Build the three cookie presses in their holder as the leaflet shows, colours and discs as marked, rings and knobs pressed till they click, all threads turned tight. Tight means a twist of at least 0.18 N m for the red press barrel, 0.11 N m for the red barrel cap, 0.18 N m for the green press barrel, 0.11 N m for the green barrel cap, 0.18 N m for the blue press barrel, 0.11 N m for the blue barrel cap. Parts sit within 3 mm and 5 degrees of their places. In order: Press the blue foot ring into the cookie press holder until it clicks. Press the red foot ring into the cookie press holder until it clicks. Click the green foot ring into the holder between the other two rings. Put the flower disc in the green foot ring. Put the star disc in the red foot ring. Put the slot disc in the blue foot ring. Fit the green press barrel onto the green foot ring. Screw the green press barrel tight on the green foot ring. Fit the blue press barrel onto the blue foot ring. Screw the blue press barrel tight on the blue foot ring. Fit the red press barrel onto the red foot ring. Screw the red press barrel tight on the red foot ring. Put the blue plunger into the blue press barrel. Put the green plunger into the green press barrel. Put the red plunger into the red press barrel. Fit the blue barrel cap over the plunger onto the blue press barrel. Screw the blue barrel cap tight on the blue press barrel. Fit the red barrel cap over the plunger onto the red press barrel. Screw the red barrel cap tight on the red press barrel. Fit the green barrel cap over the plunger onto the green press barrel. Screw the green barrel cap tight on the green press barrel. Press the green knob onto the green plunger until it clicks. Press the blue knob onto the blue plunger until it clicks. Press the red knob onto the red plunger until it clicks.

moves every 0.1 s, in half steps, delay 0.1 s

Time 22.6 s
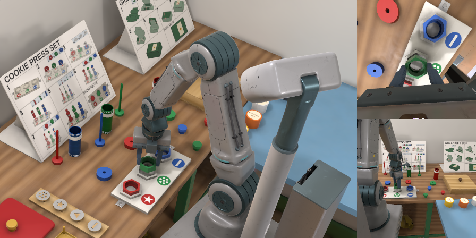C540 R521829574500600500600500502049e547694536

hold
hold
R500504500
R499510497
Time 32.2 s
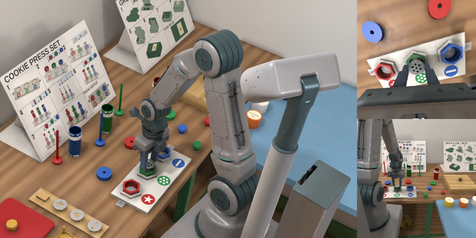C540 R521828574500600500564500577038e550694540

hold
R500504500500502500500
R500510500500504500500
R498516499
R497518501500504500500
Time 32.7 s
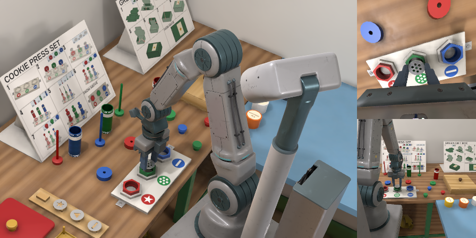C540 R521829574501600500565500576038e550695540

R499514502
R500508500500502500510
R500502500500500500509
R500500500
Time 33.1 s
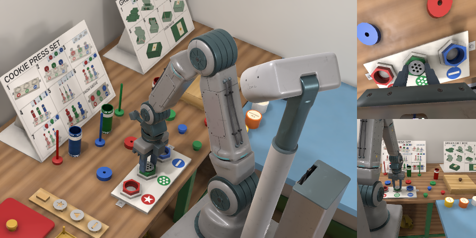C540 R521832574501600499567500575045e547696542

hold
hold
hold
R500490500
R497478497
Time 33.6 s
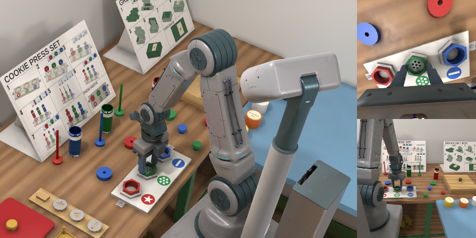C540 R521832574501600499567500575047e547696542

R484458487499498502500
R463444474499496502507
R435444453500494500500
R412454437500492500514
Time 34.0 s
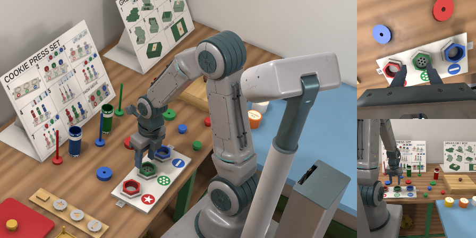C540 R516823570500600499565501576054e552693536

R397468426500490500500
R393478424500490500504
R390488421500488500500
R390496421500488500500
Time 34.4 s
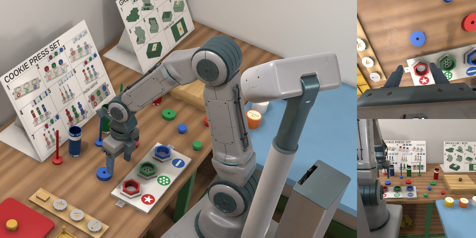C540 R492817553500600500559500581065e546693528

R389504423499488502500
R388512425499490502500
R393524429499492502500
R401532436500494500500
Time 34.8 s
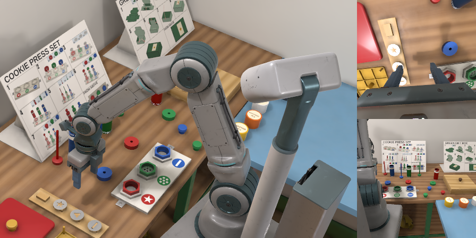C540 R470819538500600500553500585065e532699526

R428532454
R454526474499498502500
R481514490
R493506497
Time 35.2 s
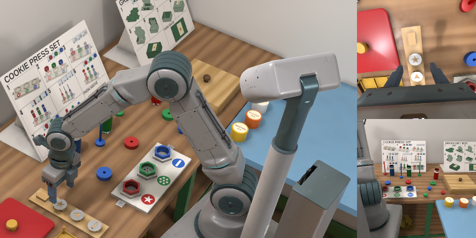C540 R459824531501600500552500586065e523704525

hold
hold
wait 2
R502510501
R501524503
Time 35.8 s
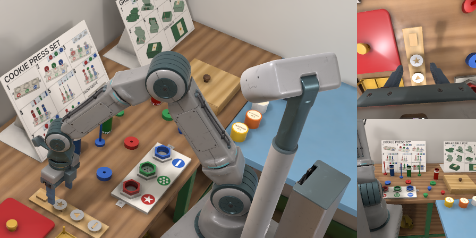C540 R459824531500600500552500586065e522705525

R499542502
R497552501500500500491
R500546500
R500530500
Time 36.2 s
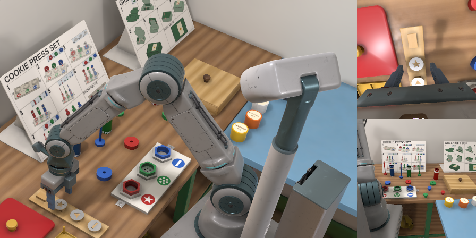C540 R459832531500600500552500586056e518708526

hold
R502504501
R502500501
R500500500500500500477
